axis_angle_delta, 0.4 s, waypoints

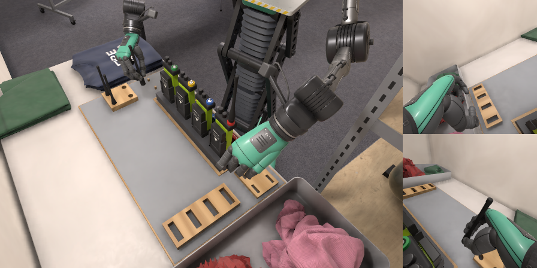R 441 -194 167, 2 40 -91, 100 6 5, 8, tips 15 34 124, 24 55 125, 6 58 126, -10 41 57, -22 41 52. L 584 294 272, -7 -26 -96, -96 27 0, 18, tips 17 -24 107, 17 -70 108, 6 -43 74, -10 -40 66, -22 -39 60. Base. Camera 888 441 786, -48 -39 -79, -63 78 0

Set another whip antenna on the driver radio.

right position: 0.1 10.4 6.5; rotation: -0.22 0.02 0.97 6.2; gripper: 0.0; thumb: 0.1 1.7 -0.6; index: -0.2 -0.8 -0.3; middle: 0.0 -1.0 -0.5; ring: 0.0 0.1 -0.1; little: 0.0 0.0 0.0
left position: 0.0 0.0 0.0; gripper: 1.8; thumb: 0.0 0.1 0.0; index: 0.0 0.0 0.0; middle: 0.0 0.0 0.0; ring: 0.0 0.0 0.0; little: 0.0 -0.1 -0.1
base: 0.0 0.0 0.0
